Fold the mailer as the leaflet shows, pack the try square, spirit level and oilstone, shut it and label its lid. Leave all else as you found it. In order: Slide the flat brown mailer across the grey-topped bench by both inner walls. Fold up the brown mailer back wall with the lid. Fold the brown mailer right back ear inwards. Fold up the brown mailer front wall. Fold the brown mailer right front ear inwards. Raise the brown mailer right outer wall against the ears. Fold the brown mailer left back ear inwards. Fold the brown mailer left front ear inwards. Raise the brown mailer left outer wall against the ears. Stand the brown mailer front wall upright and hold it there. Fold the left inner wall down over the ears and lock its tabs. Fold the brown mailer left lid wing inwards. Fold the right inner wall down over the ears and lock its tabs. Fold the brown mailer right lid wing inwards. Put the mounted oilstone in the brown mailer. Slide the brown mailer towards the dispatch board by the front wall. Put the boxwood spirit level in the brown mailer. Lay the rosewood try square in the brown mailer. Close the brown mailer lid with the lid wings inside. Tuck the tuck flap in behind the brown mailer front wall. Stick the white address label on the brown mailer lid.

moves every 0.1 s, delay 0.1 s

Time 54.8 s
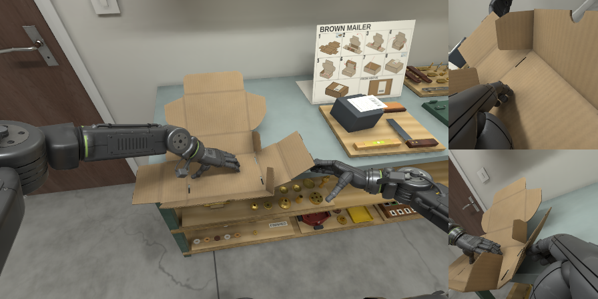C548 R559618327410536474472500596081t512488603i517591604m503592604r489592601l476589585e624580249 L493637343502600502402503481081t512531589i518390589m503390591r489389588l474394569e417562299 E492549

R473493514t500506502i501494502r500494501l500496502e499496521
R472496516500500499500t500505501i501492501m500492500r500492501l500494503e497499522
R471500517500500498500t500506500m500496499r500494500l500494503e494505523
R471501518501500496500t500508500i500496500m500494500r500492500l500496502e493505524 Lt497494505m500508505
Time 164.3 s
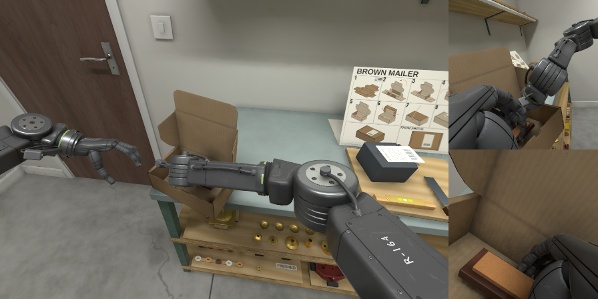C542 R478632361484597518547492588038t513514604i518562605m504566605r490567602l477561592e542575300 L438596335552579467419533452061t512497605i518424605m503424605r490423602l477422591e379563269 E507542

R501505499t501528492i500488498m500489497r500495499
Rt500510499i500496500m500496500r500499500
Rt500499500i500501500m500501500r500501500l500501500
Rt500499500i500502500m500501500r500502500l500502500
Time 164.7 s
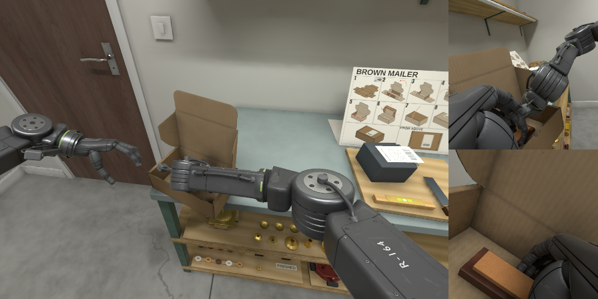C542 R479634361484597519547491588039t513513605i518562606m504567605r490567602l477561592e542577300 L438596335552579467419533452061t512497605i518424605m503424605r490423602l477422591e379563269 E507542

Rt500499500i500503500m500502500r500502500l500503500
Rt500499499i500504500m500502500r500503500l500503500
Rt500495499i500508500m500506500r500506500l500507500
Rt500493500i500512500m500507500r500507500l500509500
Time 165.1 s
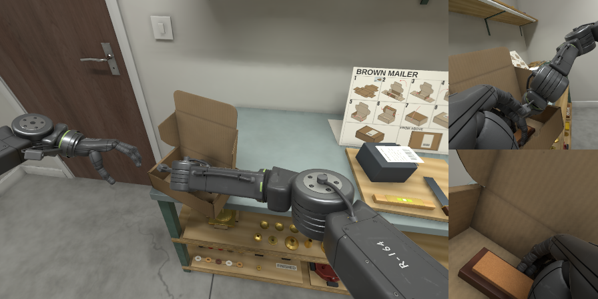C542 R479634361484597519547491588044t513510604i518563605m504570605r490571602l477565592e542577300 L438596335552579467419533452061t512497605i518424605m503424605r490423602l477422591e379563269 E507542

Rt500496500i500514500m500504500r500504500
Rm499500500r500499500
Ri500501500m500497500l500502500
Rt500501501i500496501
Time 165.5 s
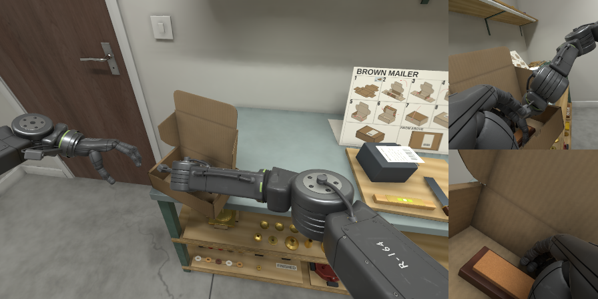C542 R479635361484597518547491588057t513506604i518576605m503573605r490573602l477573592e542577299 L438596335552579467419533452061t512497605i518424605m503424605r490423602l477422591e379563269 E507542

hold
hold
R501488499i500499500
R501476498
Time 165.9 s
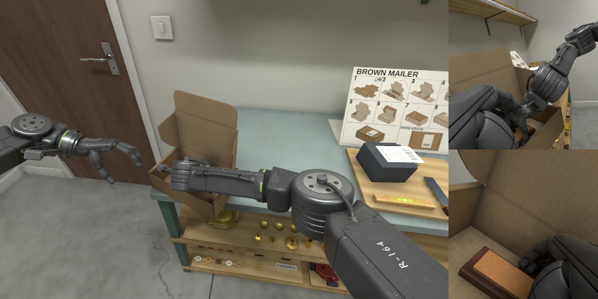C542 R479634361484597518547491588053t513506605i518572606m504572605r490573602l477574592e542577300 L438596335552579467419533452061t512497605i518424605m503424605r490423602l477422591e379563269 E507542

R501465494499499502500
R501460490498497503500
R500459483497495505500e518475508
R498461478497494506500i500498500m500498500r500498500l500499500e520471507
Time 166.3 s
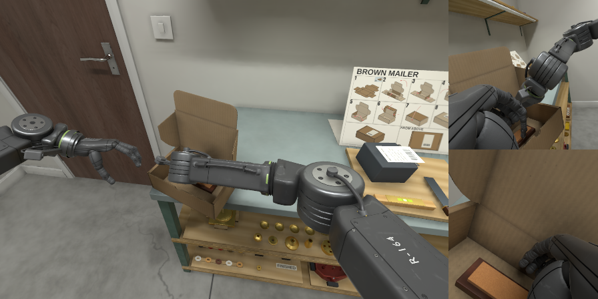C542 R478623359481597517545494589053t513506605i518572606m504572605r490573602l477574592e547571302 L439596335552579467419533452061t512497605i518424605m503424605r490423602l477422591e379563269 E507542

R495470470496493508500t500501500i500499500m500499500l500498500e521476505
R492479464495492509500t500512499i500494499m500496499r500496500l500497500e520480503
R491488460495491509500t500502500i500497500m500497500e518482502
R491496459495491509500t500503500i500496500m500496500r500496500l500497500e512478502
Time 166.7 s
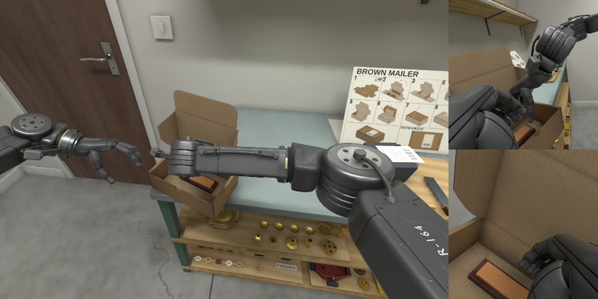C542 R476613348470595510537502593043t513513605i518567605m504568605r490569602l477571592e554563303 L438596335552579467419533452061t512497605i518424605m503424605r490423602l477422591e379563269 E507542

R492508465495492508500t500504499i500497500m500498500e509483501
R494519475496494506500t500513498i500493499m500497500r500495500l500495500e504492500
R496528485497496504500t500503500i500497500m500497500l500498500e499504500 Le501501502
R498531492t500505500i500496500r500495500l500495500e498513499
